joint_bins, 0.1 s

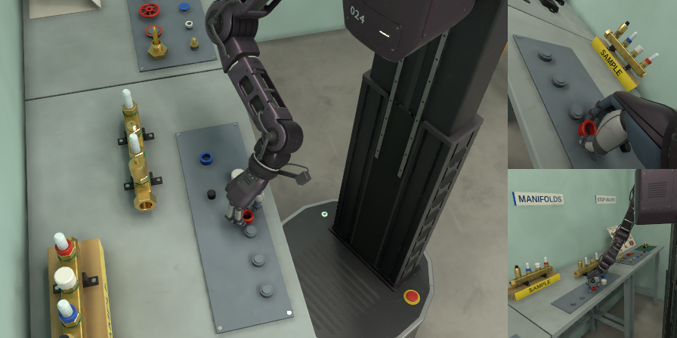R joints 25 30 -85 102 -10 -73 90, 354 -46 21, 0 0 -100, 100 -4 0, 22, tips 13 20 104, 20 54 106, 5 55 105, -9 35 48, -18 35 43. Torso joints 850. Base. Camera 786 499 1123, -38 -46 -80, -77 63 0

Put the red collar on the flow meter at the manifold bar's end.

131 133 127 138 131 123 127 21 128 128 128 128 128 128 128 128 128 128 128 128 128 128 128 128 128 128 128
